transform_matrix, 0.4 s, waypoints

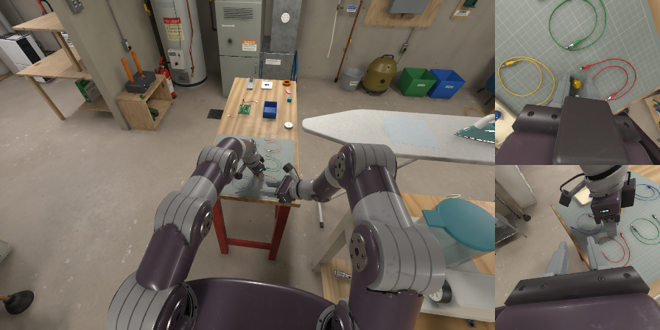R 508 -3 106, 33 76 -56, 92 -40 1, 36. L 641 39 18, 21 -22 -95, -70 -71 1, 28. Camera 22 9 792, 65 8 -75, 13 -99 0
right matrix: 0.217 0.917 0.334 0.508 0.516 -0.398 0.758 -0.003 0.829 0.008 -0.560 0.106; gripper: 0.036
left matrix: 0.679 -0.703 0.212 0.641 -0.668 -0.712 -0.218 0.039 0.305 0.007 -0.952 0.018; gripper: 0.028

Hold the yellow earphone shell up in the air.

right matrix: 0.217 0.917 0.334 0.508 0.516 -0.398 0.758 -0.003 0.828 0.008 -0.560 0.106
left matrix: 0.679 -0.702 0.214 0.641 -0.667 -0.712 -0.218 0.039 0.306 0.005 -0.952 0.018; gripper: 0.033
